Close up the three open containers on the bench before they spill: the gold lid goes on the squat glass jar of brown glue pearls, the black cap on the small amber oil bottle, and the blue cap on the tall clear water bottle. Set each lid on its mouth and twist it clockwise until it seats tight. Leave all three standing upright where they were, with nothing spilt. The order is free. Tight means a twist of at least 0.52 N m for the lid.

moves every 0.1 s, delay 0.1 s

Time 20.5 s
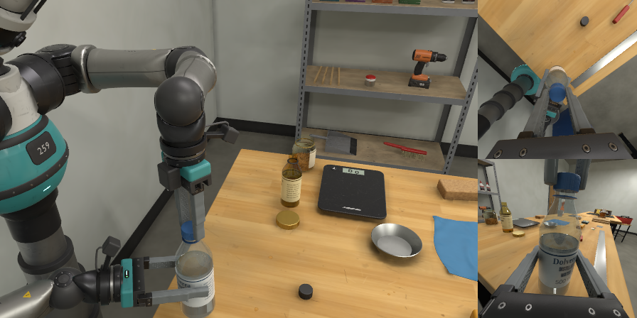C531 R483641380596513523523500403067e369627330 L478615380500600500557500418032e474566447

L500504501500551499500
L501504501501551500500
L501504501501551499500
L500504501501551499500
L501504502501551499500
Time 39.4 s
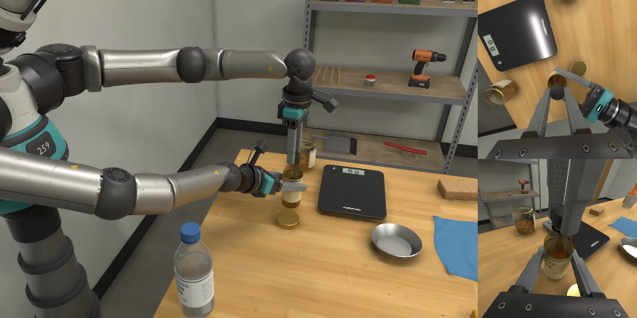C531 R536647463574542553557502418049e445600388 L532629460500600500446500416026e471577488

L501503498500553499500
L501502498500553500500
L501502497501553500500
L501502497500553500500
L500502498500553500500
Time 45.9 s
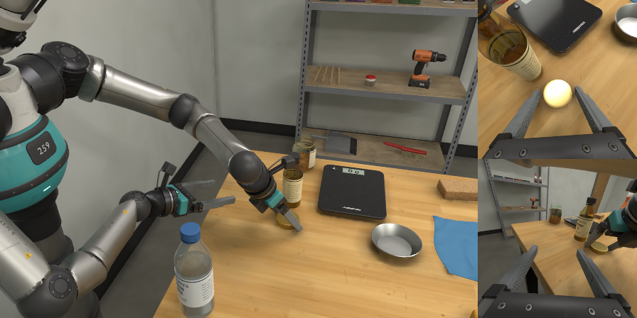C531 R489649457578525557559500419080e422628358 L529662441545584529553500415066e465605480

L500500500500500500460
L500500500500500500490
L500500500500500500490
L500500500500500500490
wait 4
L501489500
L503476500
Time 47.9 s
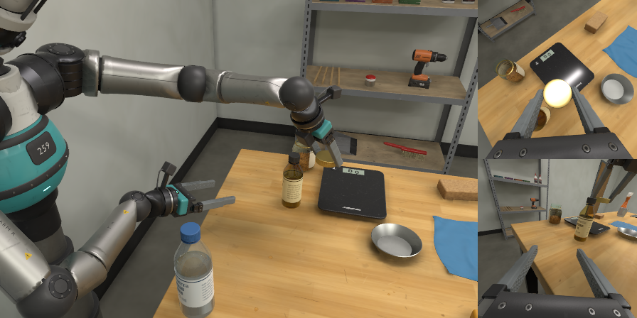C531 R489649457578525557559500419080e422628359 L555627460541585533562500422056e473585476

L514503556500496499500
L508505557501496499500
L501508558501496499500
L496510558500496500500
L493511556500496500500
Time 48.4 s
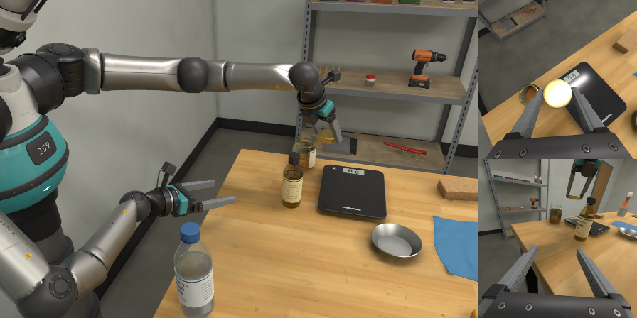C531 R490649457578525557559500419080e422628358 L560630492539584537568500427056e471583485

L493511552500496500500
L495509542
L497506529500498500500
L498502515
hold
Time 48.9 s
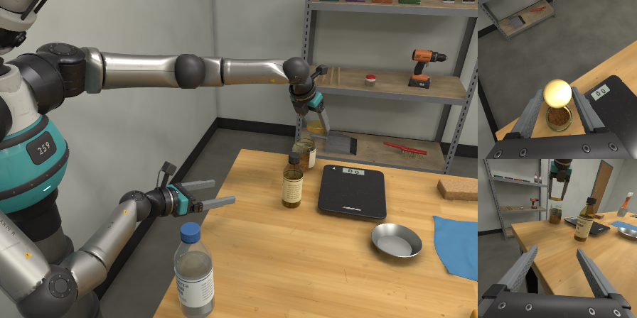C531 R489649457578525557559500419080e422628358 L557635514537585538572500431056e467584494

hold
hold
L494501493
L488501486
L482501482
L480502479
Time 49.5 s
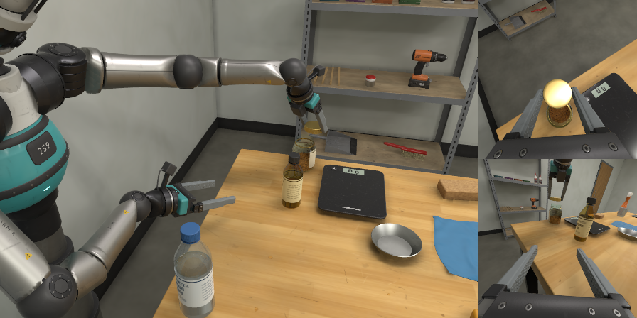C531 R489649457578525557559500419080e422628358 L554635512537584539572500431056e465585498

L484504484
L491505491
L497504496
hold
hold
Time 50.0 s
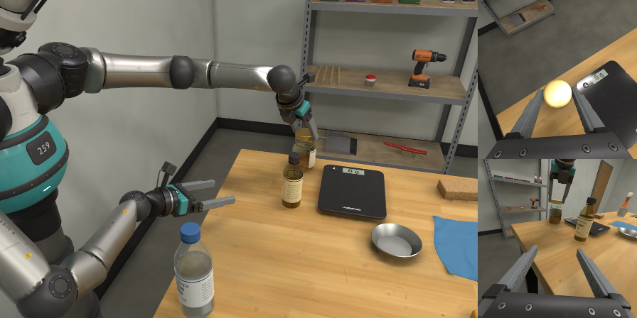C531 R490649457578525557559500419080e422628358 L547637505537585539572500431056e461587503

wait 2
L500501501
L500503501
L500504501
L500505500
L500505500
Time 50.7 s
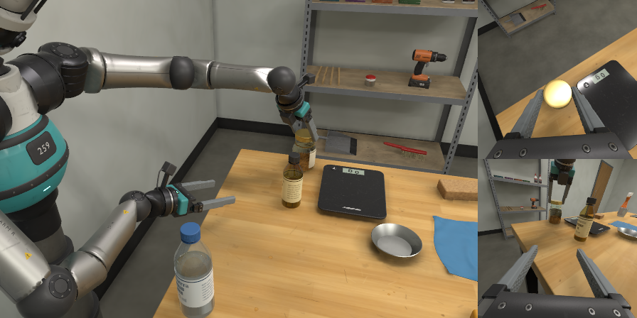C531 R489649457578525557559500419080e422628358 L547638505537585539572500431056e461588503

L501505500
L500505500
L500506500
L500505500
L500508500
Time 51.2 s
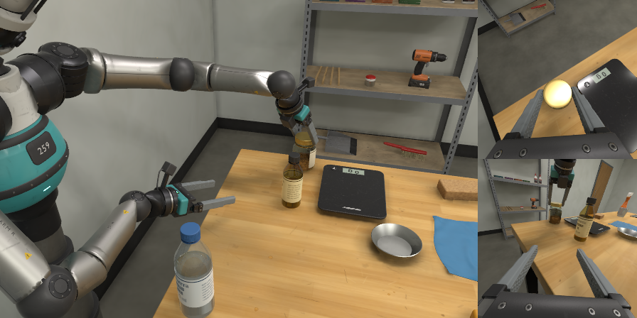C531 R489649457578525557559500419080e422628358 L547640505537585539572500431056e461589503

L500510500
L500511500
L501501500
hold
hold
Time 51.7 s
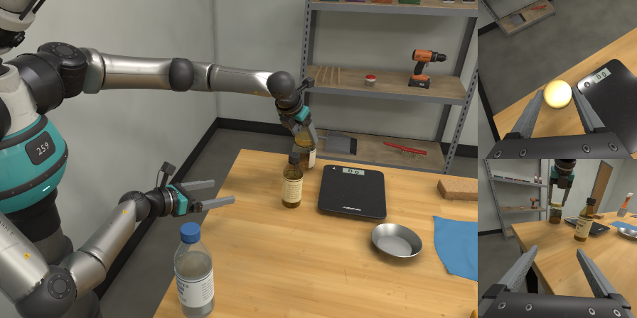C531 R489649457578525557559500419080e422628359 L547640505537584539572500431056e461589502

hold
L500501500
hold
L500503500
L499507500
L500509500500503500500
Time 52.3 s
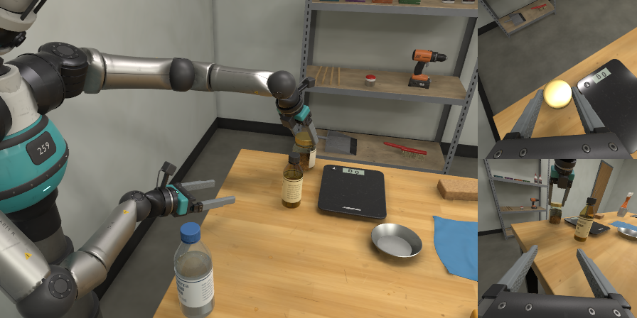C531 R489649457578525557559500419080e422628358 L547640505537584539572500431056e461589503

L500509500499508500500
L500509500499515501500
L501509500500522501500
L501508500500528501500
L501508500500532501500
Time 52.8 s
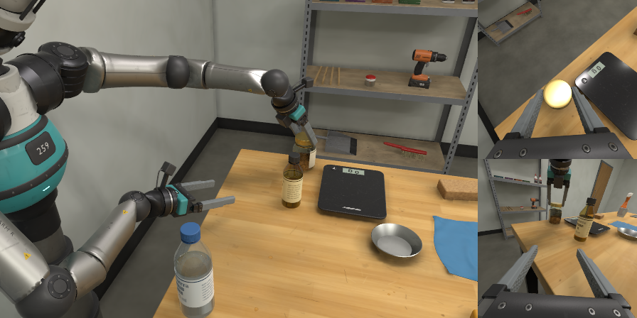C531 R489649457578525557559500419080e422628358 L547640505545584531556500417056e457589508

L501508500500533501500
L500508500500534501500
L500508500500533501500
L500508500501530501500
L500508500501525501500
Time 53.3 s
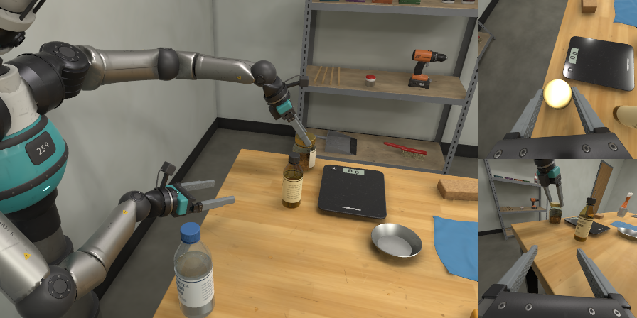C531 R489649457578525557559500419080e422628358 L548640504554584498498499400056e449586517

L500508500501518501500
L500508501501511501500
hold
hold
hold
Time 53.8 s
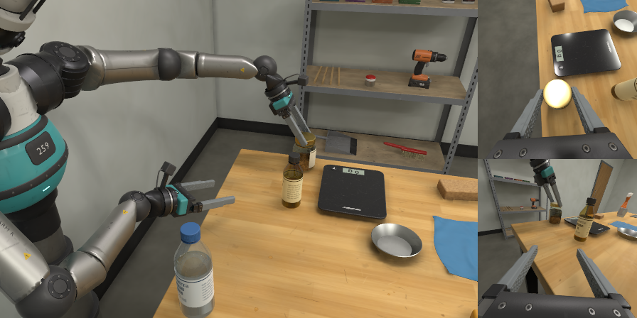C531 R489649457578525557559500419080e422628358 L548640504552584483470499405056e449586516

L500502501
L499495501
L497486499
L493478493
L484481485
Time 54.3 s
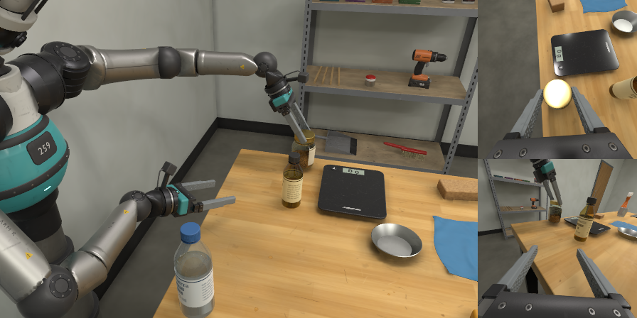C531 R490649457578525557559500419080e422628358 L547637503550585484470500405056e449585517

L476487478
L468494472
L464498468
L463500466
L463500466499501500500
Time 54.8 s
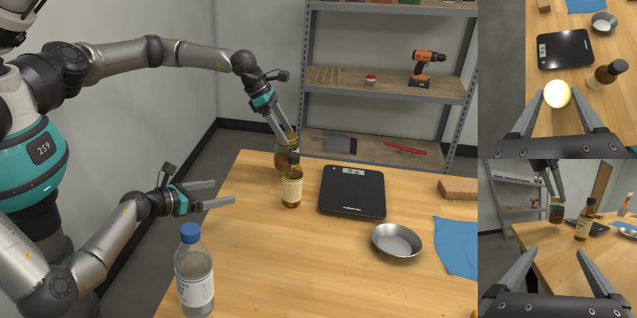C531 R490649457578525557559500419080e422628358 L531632489551585484470500405056e439580525

L462499466
L462499466
L463500466
L464501467
L470503472
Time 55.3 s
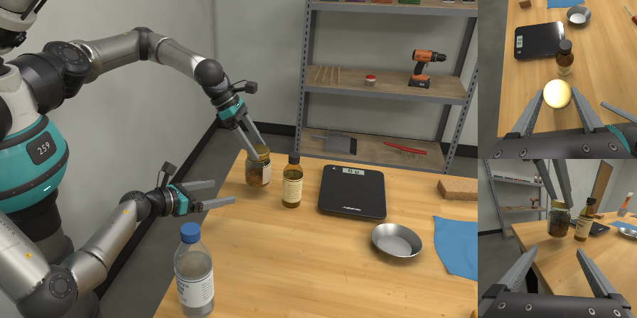C531 R490649457578525557559500419080e422628358 L510632471551584484469500405056e432576529

L477505479
L486509488
L493512494
L498513498
L499512499
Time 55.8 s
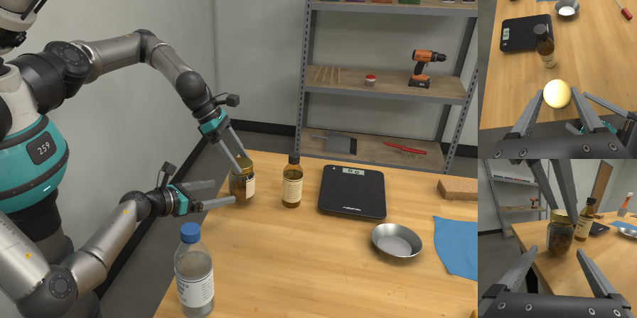C531 R489649457578525557559500419080e422628358 L501637463551585483469500405056e433577529

L500509500
L500507500
hold
hold
hold
L500500500500500500500
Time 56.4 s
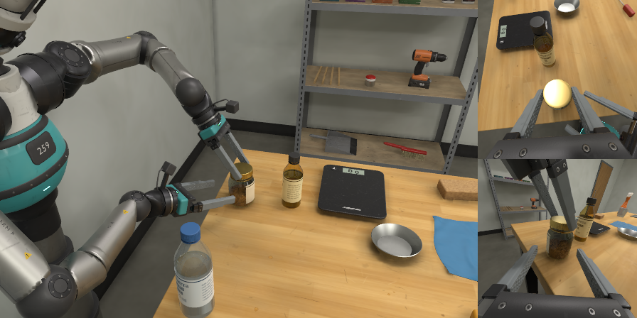C531 R489649457578525557559500419080e422628358 L501640463551584483469500405056e433578528

hold
hold
hold
L501500500500500500517
hold
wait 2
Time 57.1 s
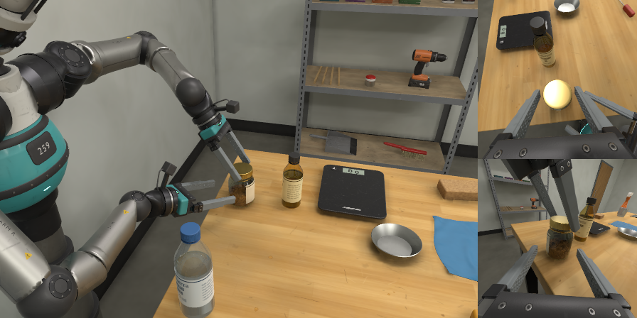C531 R489649457578525557559500419080e422628358 L501640463551584483469500405073e433579528

R502501501 L500501500500498503500
R507502502 L499503500499493509500
R512503505 L499505501498488515500
R518505510 L499504501498482520500
R521507514 L499502500499477524500
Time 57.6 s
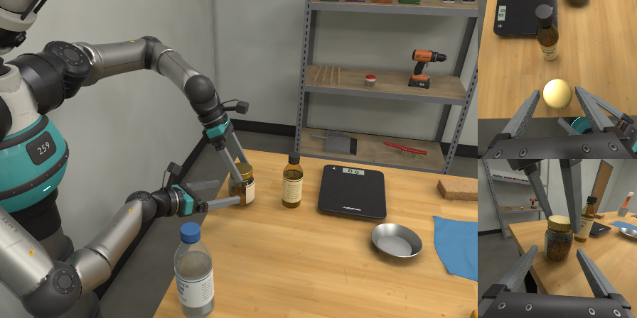C531 R493650459578525557559500419080e423628360 L501642463538592488483494402073e437581526

R522507515 L498501499500473525500
R520506514 L497500500501472523500
R515504512 L498500500502475517500
R510503508500500500460 L499500500503481511500
R504502503500500500460 L499500500502490505500
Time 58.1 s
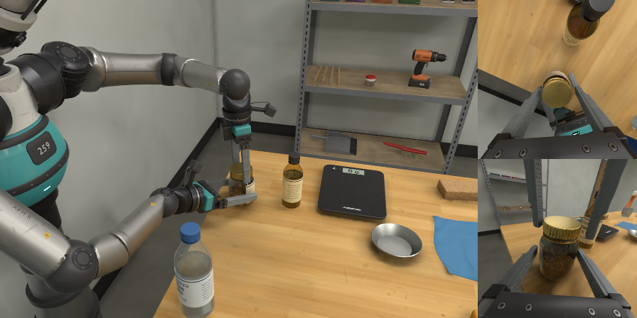C531 R504653466578525557559500419080e427626371 L500642463503600499533498406073e452589514

R501500500499500500460
R499500500499500500460 L500500500500500500500
R500500500500500500490
R500500500500500500490
R500500500500500500490
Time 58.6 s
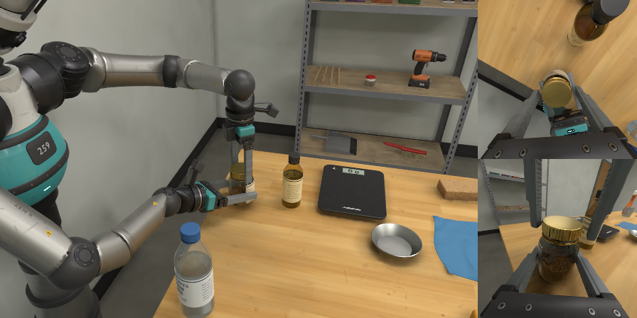C531 R504654466578525557559500419065e427626373 L500642463500600500538500407073e453590512

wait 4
L499500501500500500491
L499500501500500500460
L499500500500500500460
L500500500500500500460
L500500500500500500490
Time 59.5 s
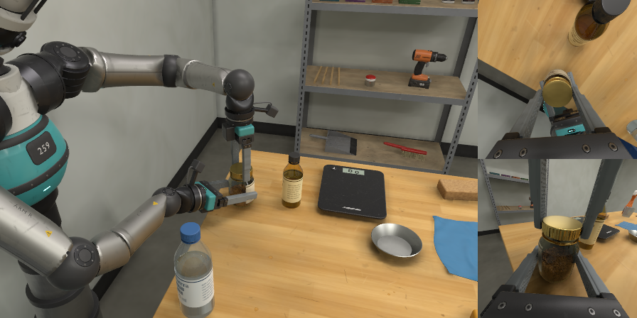C531 R504654466578525557559500419065e427626373 L499642463500600500538500407057e453590512

L500500500500501500490
L500502500500506500490
L500504500500514500500
L500504500500529500500
L500504500500543500500
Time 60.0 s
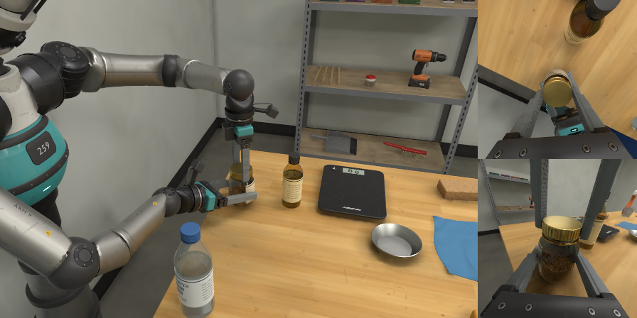C531 R504654466578525557559500419065e427626373 L499642463500600500528500404056e453589512

L500504500500550500500
L500504500501552500500
L500504499501552500500
L500504499500551500500
L500504499500552500500
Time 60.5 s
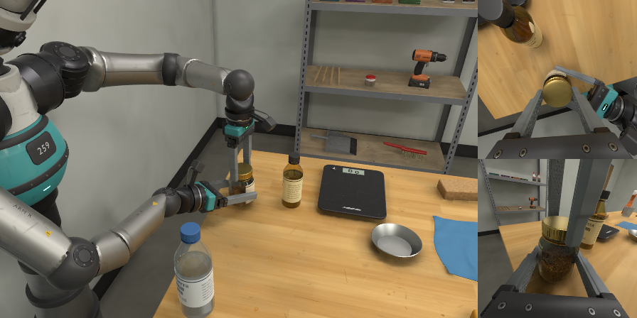C531 R504654466578525557559500419065e427626373 L499642463500600500443500418056e453588512

L500504499501552500500
L500504499501552500500
L500504499500552500500
L499504499500552500500
L499503499500552500500
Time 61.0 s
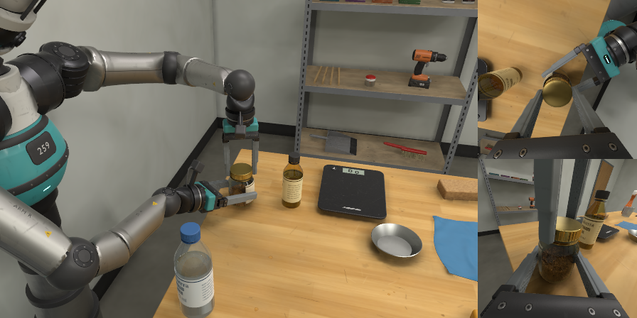C531 R504654466578525557559500419065e427626373 L499642463500600500400500501056e453587512

L499503499501552500500
L499503499500552500500
L499503499500552500500
L499503499500550500500e500496501
L499503499500545500500
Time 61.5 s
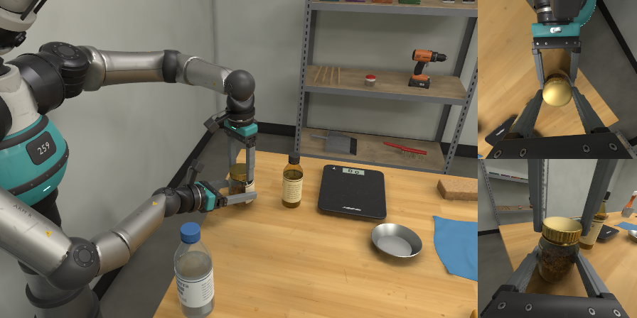C531 R504654466578525557559499419065e427626373 L500642463500600500445500583056e454586512

L499503499500540500500
L499503499500533500500
L499503500500528500500
L498502500500523500500
L498502500500517500500
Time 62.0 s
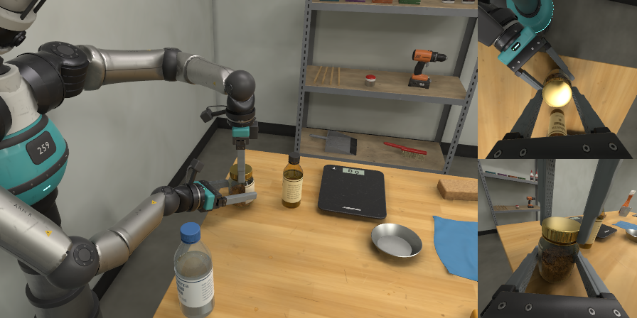C531 R504654466580525555557500418065e427627374 L500642463500600500506500600056e454585513

L498502500500511500500
hold
hold
R500500501500497500515 L500502500500503500515
R498499500 L500501500500502500500
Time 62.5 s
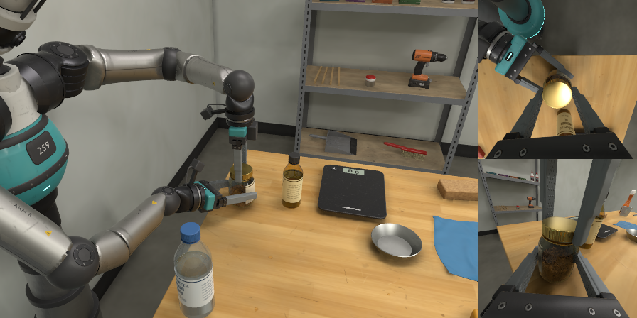C531 R504654466579525555557500418065e427626374 L499642463500600500519500598056e453585513

R492498494 L500501500500493500500
R483495488 L500500499499481499500
R474492481 L500499499499469498500
R469491477 L500499500499460498500
R472492479 L500500500498457498500
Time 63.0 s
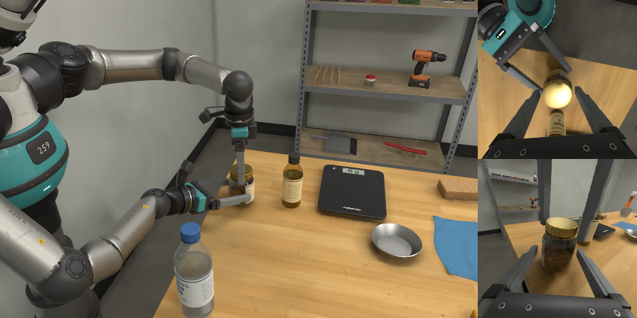C531 R497651461578525557559500419080e425627365 L499642463502600499492501600071e453585513

R479494485 L500500500497456498500
R489497493 L500500501497456499500
R497499498 L500501500496456499500
L501500500496455498500
R500500500 L501500500496455499500
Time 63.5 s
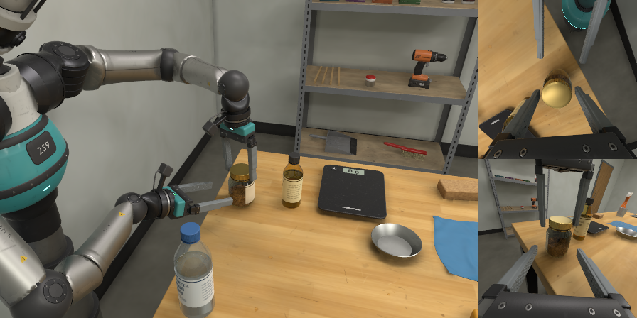C531 R488648454578525557559499420080e421628356 L499642463506600498421506561071e451586515

L500500500495456499500
L500500500495456499500e497497504
L500500500495456499500
L500499500494456499500
L500500500493457499500
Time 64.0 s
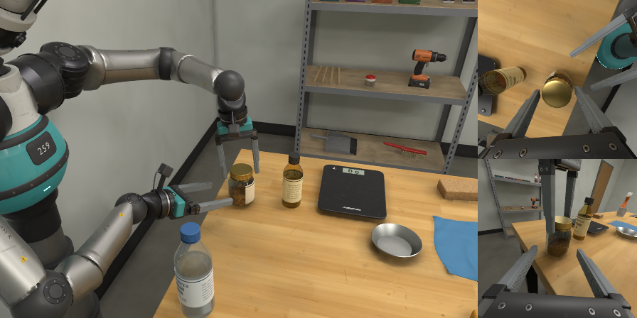C531 R488649454578525557559500420080e421628356 L500642463510599497402510480071e450586516

L501500500493458497500
L501500500491463493500
L501499500488470487500
L501498501486474483500
L502498500485477482500
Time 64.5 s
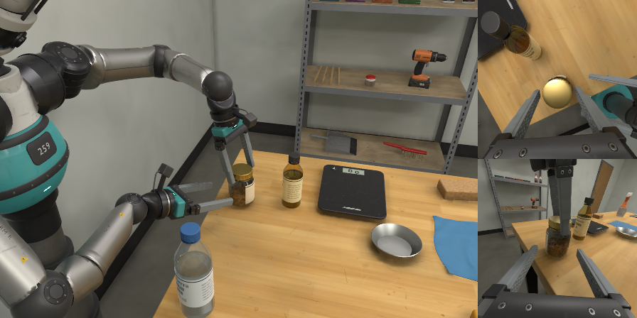C531 R488649454578525557559500420080e421628356 L500642463525596492442508419071e443585521

L502498499487483485500
L500498499490488489460
L500499500494494494460
L500500500498498499460
L500500500500500500460
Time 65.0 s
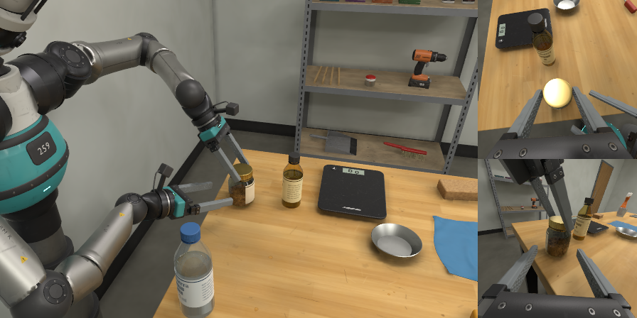C531 R488648454578525557559499420080e421628356 L500641463551584484469500405057e433579528

L500500500500500500490
L500500500500500500490
L500500500500500500490
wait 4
L500494500
L501488501
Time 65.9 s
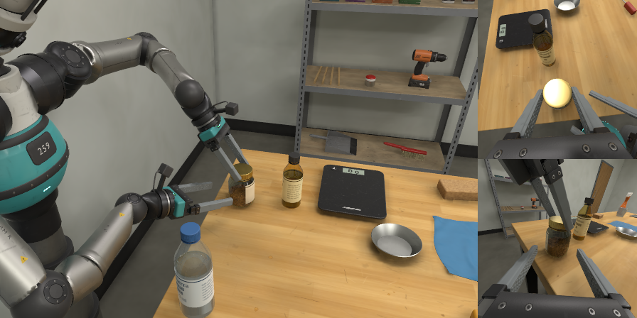C531 R488648454578525557559500420080e421628356 L500641463551584484469500405056e433579528

L506482504
L511479509
L520484517
L528491525
L534496531
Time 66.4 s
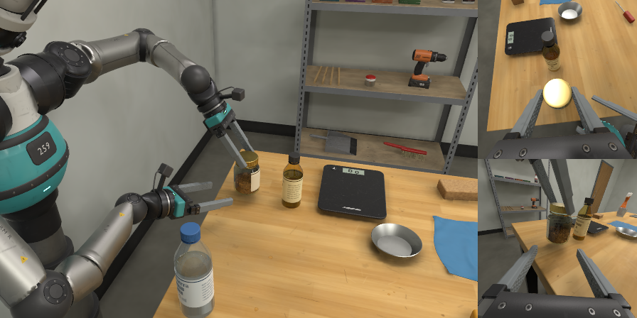C531 R488648454578525557559500420080e421628356 L505633467551585484469500405056e432577529

L537498533
L537499533
L537499534
L537498534
L537498534
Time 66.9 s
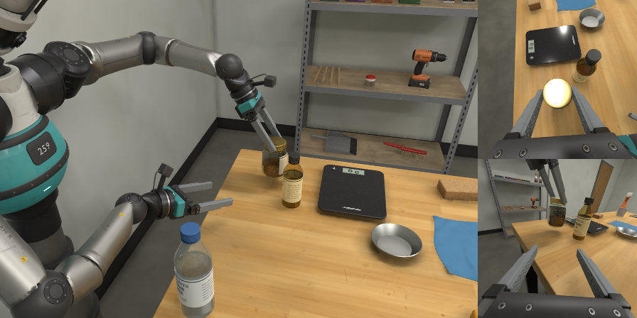C531 R488649454578525557559500420080e421628356 L526633485551585483469500405056e436579527

L537500533
L535501532
L528503525
L519506518
L510510510
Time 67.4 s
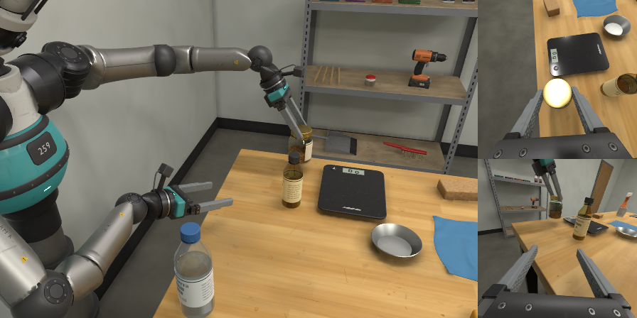C531 R488649454578525557559499420080e421628356 L545633501551584483469500405056e447585519

L504512504500499500500
L500514501
L500513500
L500510500
L499506500
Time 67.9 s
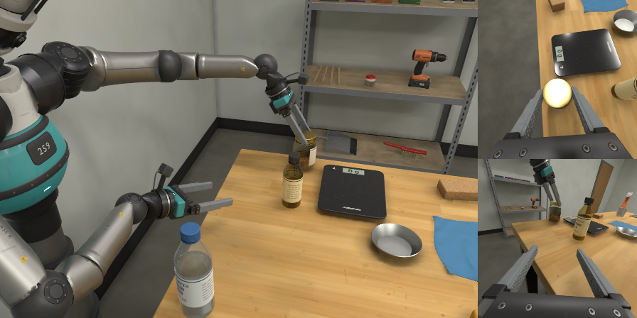C531 R488649454578525557559500420080e421628356 L548640504551584484470500405056e449588516

L499503500
hold
hold
L500500500500500500500
hold
hold
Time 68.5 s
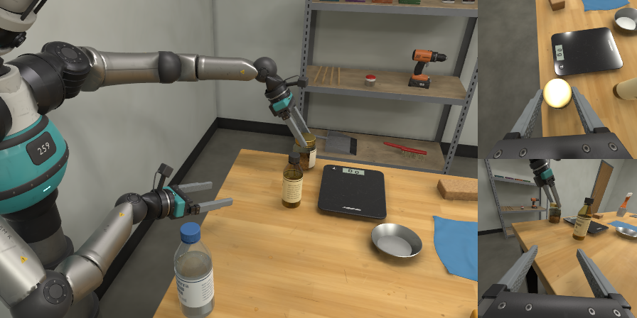C531 R488648454578525557559500420080e421628356 L548641504552584484470500405056e449588516

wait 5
L500500500500500500516
hold
hold
hold
L500499500
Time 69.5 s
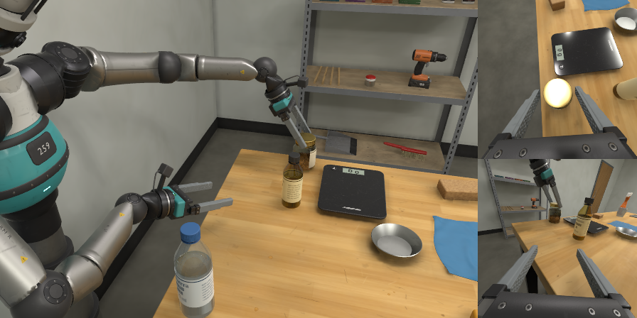C531 R488648454578525557559500420080e421628356 L548641504552584484470500405072e449588516

L500496500
L500490500500500501500
L500478500
L500468500
L499461500
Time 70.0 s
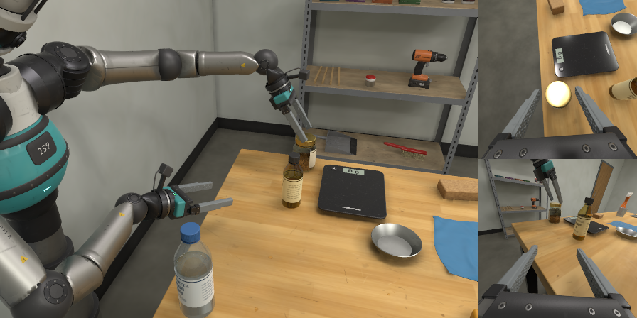C531 R488649454578525557559500420080e421628356 L548634504551585484470500405072e450587516

L499460500
L500467500
L500477499
L500489499
hold
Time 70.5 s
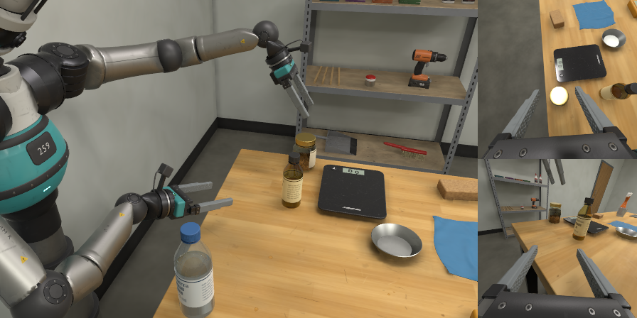C531 R488648454578525557559500420080e421628356 L547617504551585484470500405072e451581516

hold
hold
hold
hold
hold
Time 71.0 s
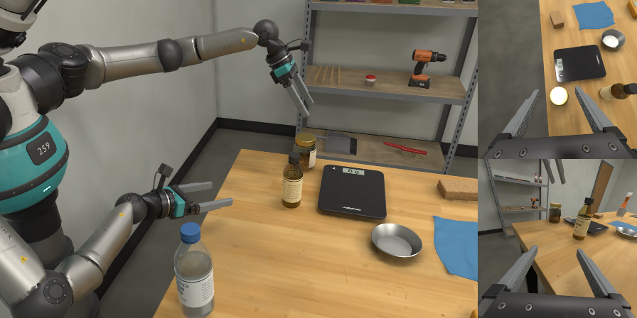C531 R488648454578525557559500420080e421628356 L547617504551585484470500405072e451580516

hold
hold
hold
hold
hold
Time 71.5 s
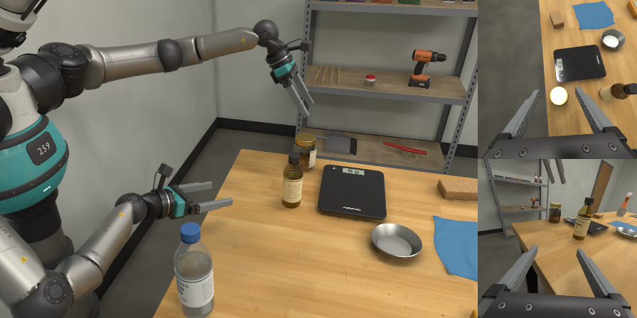C531 R488648454578525557559500420080e421628356 L548617504551585484470500405072e451581516

done
